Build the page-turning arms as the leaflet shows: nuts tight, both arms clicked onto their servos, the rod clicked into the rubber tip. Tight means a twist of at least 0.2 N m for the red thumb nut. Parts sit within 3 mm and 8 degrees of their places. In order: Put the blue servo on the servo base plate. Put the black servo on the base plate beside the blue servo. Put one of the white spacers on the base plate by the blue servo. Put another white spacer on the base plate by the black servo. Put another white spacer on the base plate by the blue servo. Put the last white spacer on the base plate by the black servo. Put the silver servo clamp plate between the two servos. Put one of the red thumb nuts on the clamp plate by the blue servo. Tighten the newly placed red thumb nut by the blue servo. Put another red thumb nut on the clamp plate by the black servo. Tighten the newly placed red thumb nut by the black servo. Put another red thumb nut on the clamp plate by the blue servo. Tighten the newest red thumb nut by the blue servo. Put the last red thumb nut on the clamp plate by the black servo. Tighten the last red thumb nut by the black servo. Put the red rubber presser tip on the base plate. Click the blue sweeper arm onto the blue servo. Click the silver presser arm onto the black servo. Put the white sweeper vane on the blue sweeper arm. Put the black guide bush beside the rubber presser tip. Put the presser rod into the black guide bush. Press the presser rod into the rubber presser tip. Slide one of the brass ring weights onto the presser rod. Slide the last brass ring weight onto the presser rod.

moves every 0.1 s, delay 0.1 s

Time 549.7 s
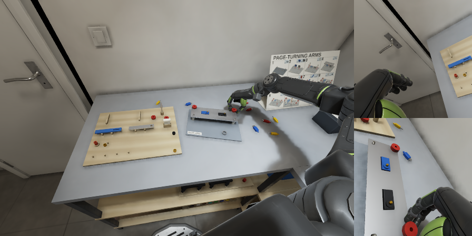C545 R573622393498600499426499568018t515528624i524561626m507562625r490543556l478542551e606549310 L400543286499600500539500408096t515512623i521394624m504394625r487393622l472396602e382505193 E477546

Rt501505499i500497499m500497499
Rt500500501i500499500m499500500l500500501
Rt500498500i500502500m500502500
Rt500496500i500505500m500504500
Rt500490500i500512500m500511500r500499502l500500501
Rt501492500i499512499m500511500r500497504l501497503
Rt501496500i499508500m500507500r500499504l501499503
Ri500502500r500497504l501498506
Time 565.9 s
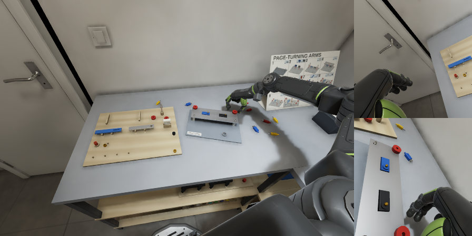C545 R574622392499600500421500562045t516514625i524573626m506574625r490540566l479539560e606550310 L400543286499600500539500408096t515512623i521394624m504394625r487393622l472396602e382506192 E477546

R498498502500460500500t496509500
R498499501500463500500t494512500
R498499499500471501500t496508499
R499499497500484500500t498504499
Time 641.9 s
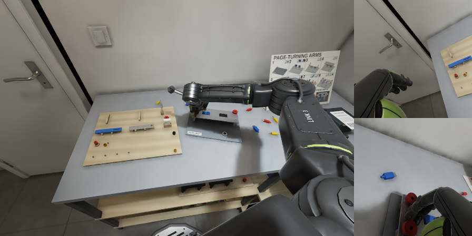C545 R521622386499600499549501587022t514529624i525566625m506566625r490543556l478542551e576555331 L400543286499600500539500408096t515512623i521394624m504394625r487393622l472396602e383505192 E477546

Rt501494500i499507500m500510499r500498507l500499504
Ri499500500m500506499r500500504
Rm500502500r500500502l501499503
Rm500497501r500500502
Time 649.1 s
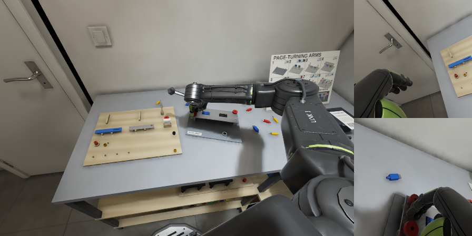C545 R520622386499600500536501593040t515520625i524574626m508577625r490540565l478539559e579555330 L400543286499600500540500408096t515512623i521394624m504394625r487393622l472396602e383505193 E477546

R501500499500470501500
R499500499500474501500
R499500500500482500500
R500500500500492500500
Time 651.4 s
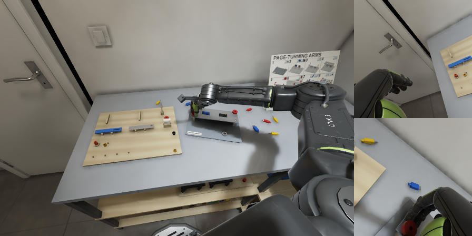C545 R521622386499600499489500599016t515531624i523564625m506562625r490540564l479539558e589554325 L400543286499600500540500408096t515512623i521394624m504394625r487393622l472396602e382505192 E477546

Rt504527490m499486494r500500497l501501497
Rt504527489i498486495
R500499499500503500500t504528489r500500497
R500499499500507500500t504530487i498485494m500485493r500501497l500500498e494497504
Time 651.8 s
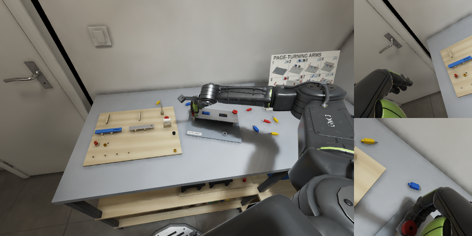C545 R521622386499600500489500599016t515531624i523563625m505561625r490540561l479540555e589554325 L400543286499600500539500408096t515512623i521394624m504394625r487393622l472396602e382505193 E477546

R500499499500511500500l500500498
R500499499500514500500i498485495r500501497l500500498
R500499499500515500500t506530487i498486495l500501498
R500499499500513500500
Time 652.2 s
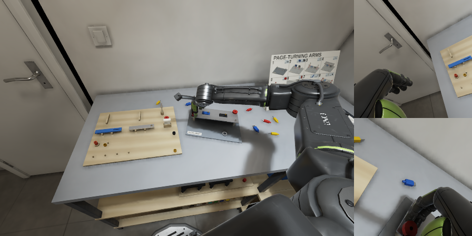C545 R521622386499600500506500600015t511532624i524562625m505562625r490541558l479540553e586554326 L400543286499600500540500408096t515512623i521394624m504394625r487393622l472396602e383505192 E477546

R501499499500508500500
R501499499500504500500t510530487r500501499l500501499
hold
Rt512530487m500483492r500501499
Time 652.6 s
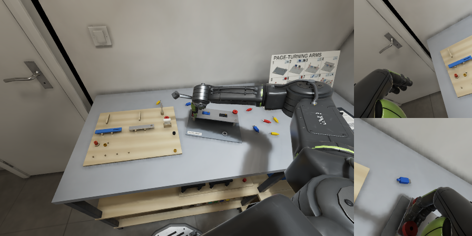C545 R521622386499600500516500599015t510532623i524562625m505562625r490542556l478541551e584554327 L400543286499600500540500408096t515512623i521394624m504394625r487393622l472396602e383505192 E477546

hold
R501499499499502500500
R500499499500506500500
R500499499500510500500
R500499499500513500500t513531487
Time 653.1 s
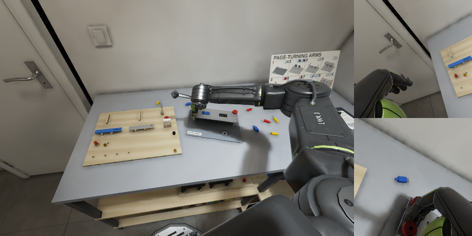C545 R521622386499600500522500598015t511532624i524562625m507562625r490542556l478542551e583555328 L400543286499600500539500408096t515512623i521394624m504394625r487393622l472396602e382505192 E477546

R500499499500514500500
R500499498500512500500
R500499498499508500500t515531487i497487495
hold
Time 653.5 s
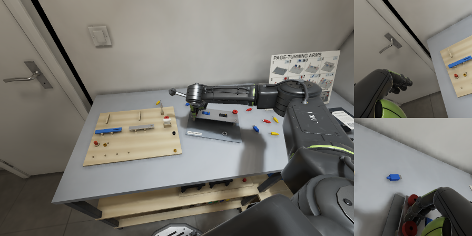C545 R521622386499600500539500592015t509532623i524561625m507563625r490542556l478542551e579556330 L400543286499600500540500408096t515512623i521394624m504394625r487393622l472396602e383505192 E477546

Rt517531486m498481491
hold
hold
Rt510516495i498493498m498490496
Rt499500500i500499500m500500501
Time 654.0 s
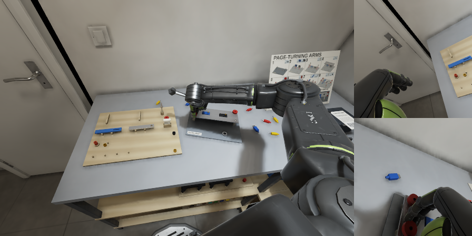C545 R521622385499600500539501592015t511532624i524562625m508563625r490542556l478542551e578556330 L400543286499600500539500408096t515512623i521394624m504394625r487393622l472396602e382505192 E477546

Rt499498500i500502500m500502500
Rt499496500i500504500m501504500
R500500499t502489500i500510500m500510499r500499502l500499501
Rt504488500i500513500m499511499r500497503l501497503
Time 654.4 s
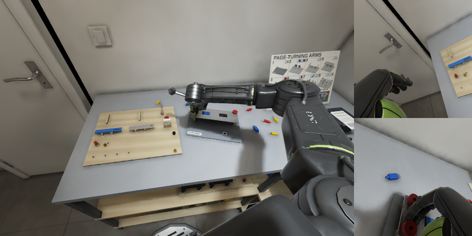C545 R521622385499600500540501592021t509530624i525565625m508566626r490542556l478542551e578556330 L400543286499600500539500408096t515512623i521394624m504394625r487393622l472396602e383505192 E477546

Rt504492500i499508500m499511499r500498506l501498505
Rt503498500m499506500r500499504
R499493500t502501501m499499501r500500503l500500502
R495481500500501500500m500497501r500500502l500500503e497491502
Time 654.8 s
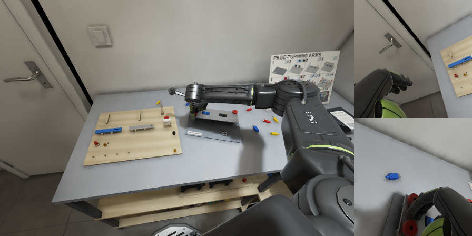C545 R521622386499600499540501592042t513519624i524575625m507578624r490540561l479539555e578556330 L400543286499600500539500408096t515512623i521394624m504394625r487393622l472396602e383505193 E477546

R485478500500503500500i500501500m500499500r500500505l500500504e488489506
R473487500501505500500t501506499i500497500m500499499r500500503l500500503
R462496500500507500500t501501500i500498501m500498500r500500503
R455498500500508500500t501505499i500498500m500497500r499500500
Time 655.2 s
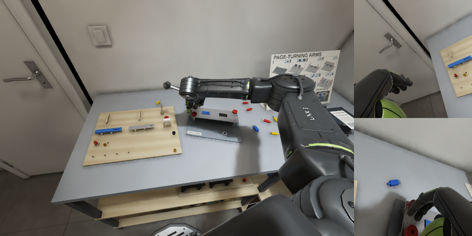C545 R514616386499600500544501590039t514521625i524575625m506576625r490540565l478539559e572553333 L400543286499600500539500408096t515512623i521394624m504394625r487393622l472396602e382505193 E477546

R454500500500508499500t500497500r500500501
R455499500501508500500t500498500e449501506
R460501500501507500500
R468505500500506500500
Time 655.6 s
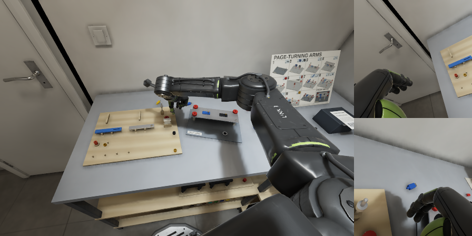C545 R494616386499600500555501584036t515522624i524573625m506573625r490540566l478539559e551554336 L400543286499600500539500408096t515512623i521394624m504394625r487393622l472396602e383505192 E477546

R478513499500505500500
R491519500
R499518500
R502509500
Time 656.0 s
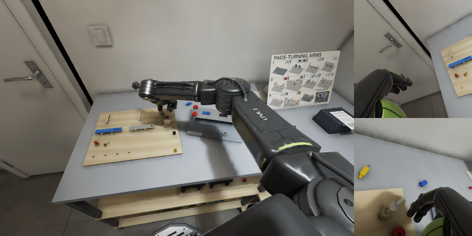C545 R484621386500600500560500580037t515521624i524573625m506573625r490540566l478539559e538558336 L400543286499600500540500408096t515512623i521394624m504394625r487393622l472396602e383505192 E477546

hold
hold
R501499499
R501503498
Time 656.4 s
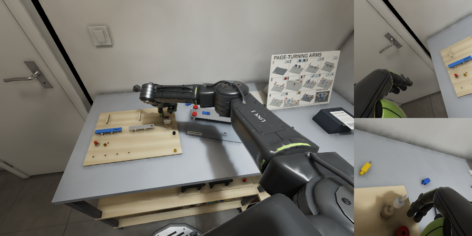C545 R484624386499600500560500580037t515521624i524573625m506573625r490540566l478539559e538560335 L400543286499600500539500408096t515512623i521394624m504394625r487393622l472396602e383505192 E477546

R501511497500499500500
R501515498
R501512499
R501507499
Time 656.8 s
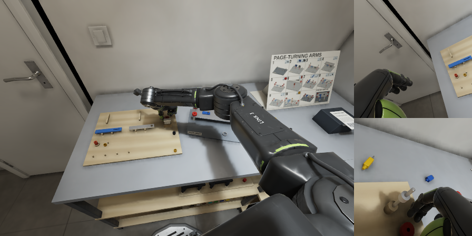C545 R484629386500600500560500580037t515521624i524573625m506573625r490540566l478539559e538562335 L400543286499600500539500408096t515512623i521394624m504394625r487393622l472396602e383505192 E477546

hold
hold
Rt500504500i500496500m500496500
hold
Rt500504500m500496500
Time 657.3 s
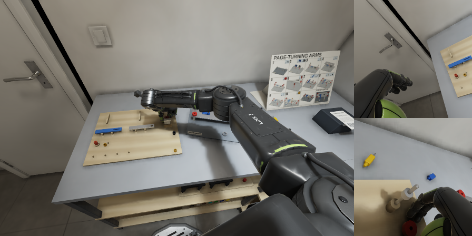C545 R484630386500600500560500580033t515523624i524571625m506571625r490540566l478539559e537563335 L400543286499600500539500408096t515512623i521394624m504394625r487393622l472396602e383505192 E477546

Rt500504500i500496500m500496500
Ri500496500m500496500
Rt500503500m500496500
Rt500504500i500496500m500496500
R501500499i500496500m500496500
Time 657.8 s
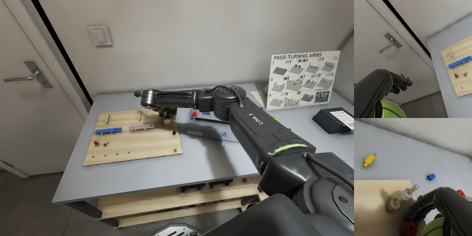C545 R484630386500600500560500580023t515527624i524566625m506565625r490540566l478539559e537563335 L400543286499600500539500408096t515512623i521394624m504394625r487393622l472396602e383505192 E477546

Rt500499500i500496500m500501500
Rt500501500i500501500m500499500
Rt500506499i500499500m500497499r500500499
Rt501511497i499498499m500495498r500500497l501500498
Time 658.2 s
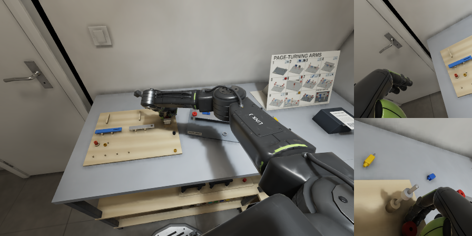C545 R484630386500600500560500580021t515528624i524563625m506565625r490540566l478539559e537563335 L400543286499600500539500408096t515512623i521394624m504394625r487393622l472396602e383505192 E477546

Rt501509498
Ri499496499m500495498r500500497l501501497
Rr500500497
Rt500508498r500500497l500500498
